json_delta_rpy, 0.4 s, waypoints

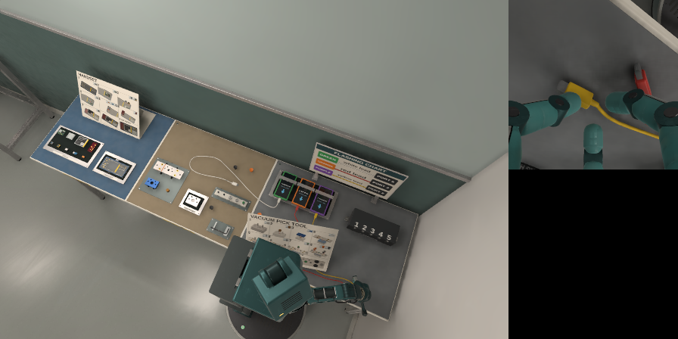R 394 202 32, 0 30 -95, -100 -3 -1, 27, tips 0 -22 152, 19 11 152, -19 11 153. Base. Camera 53 -122 1848, -18 36 -91, 92 38 -3

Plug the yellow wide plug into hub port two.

{"arm": {"position": {"x": -0.6, "y": 17.1, "z": -4.0}, "rotation": {"roll": -15.1, "pitch": -2.4, "yaw": 0.0}, "grip": 0.19, "thumb": {"thumb_x": 0.0, "thumb_y": -1.3, "thumb_z": 0.7}, "index": {"index_x": -0.9, "index_y": -0.3, "index_z": -0.3}, "middle": {"middle_x": -0.3, "middle_y": -0.4, "middle_z": -0.1}}, "base": {"forward": 0.9, "left": 0.0, "turn_left": 0.0}}
